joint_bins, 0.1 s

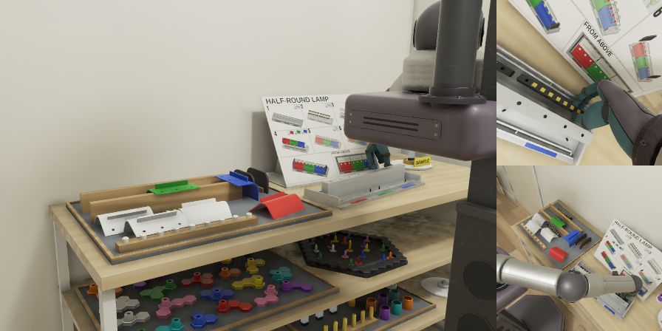R joints 60 82 37 55 -38 44 -34, 517 -397 33, -41 -6 -91, 91 10 -41, 10, tips 15 34 125, 24 59 125, 6 59 125, -10 43 56, -22 41 51. Torso joints 770. Base. Camera -451 745 369, 82 -53 -22, -54 -84 1

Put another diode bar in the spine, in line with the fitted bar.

128 128 128 128 128 128 128 37 128 126 128 128 130 128 128 130 128 128 128 128 128 128 128 128 128 128 128
